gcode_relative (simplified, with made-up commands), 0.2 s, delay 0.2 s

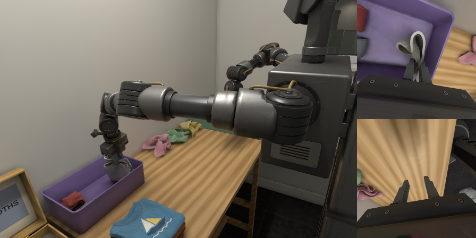R 414 -277 152, 0 34 -94, -100 1 1, 39. L 705 220 129, 13 -18 -97, 1 -98 19, 13. Base. Camera -9 794 662, 52 -77 -37, -83 -55 -4

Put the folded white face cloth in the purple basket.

T2 G91 G1 X-0.3 Y10.9 Z-14.3 A-1.4 B0.0 C-0.6 S9.6
